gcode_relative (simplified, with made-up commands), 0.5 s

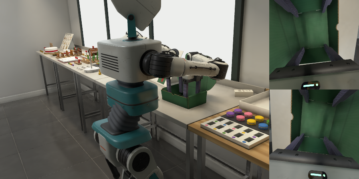R 471 5 40, 0 6 -100, 100 2 0, 89. L 472 152 42, 1 -4 -100, -100 -2 -1, 90. Base. Camera -600 -1045 582, 51 81 -30, 83 -55 -6

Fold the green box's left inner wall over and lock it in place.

T1 G91 G1 X-3.2 Y37.7 Z22.0 A5.0 B0.1 C-0.2 S89.5
T2 G91 G1 X3.2 Y-37.9 Z22.0 A-4.9 B-0.8 C-0.1 S90.2
